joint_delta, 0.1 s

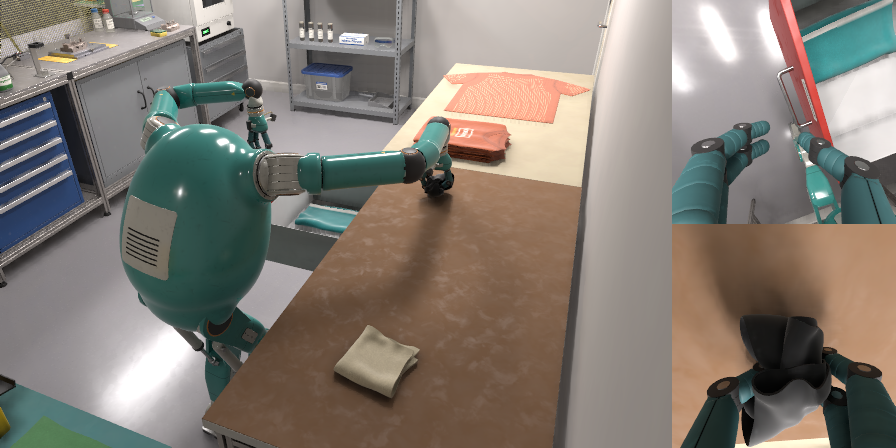R joints 88 71 -60 66 87 -79 -81, 639 -417 851, 17 2 -99, -11 99 0, 8, tips 0 -7 144, 12 24 145, -12 11 150. L joints 92 72 -57 112 -84 91 -42, 468 201 903, -2 -8 -100, -24 -97 9, 30, tips 0 24 146, 12 -23 147, -12 -23 147. Torso joints 406. Base. Camera -887 -1055 1738, 70 48 -53, 56 -83 -3

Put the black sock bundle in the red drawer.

R534512512504506452504492t500526485i500493498m500466483 L500500500500500500500501t500500500i500500500m500500500 B500500500
